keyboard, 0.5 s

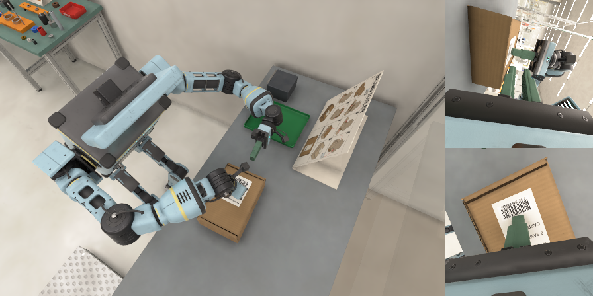R -10 953 398, 25 92 31, 78 0 -62, 0. L 55 932 515, -47 8 -88, -4 -100 -8, 13. Base. Camera 1864, -6 86 51, 100 7 0

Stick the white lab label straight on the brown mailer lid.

R> d13 r12 w25
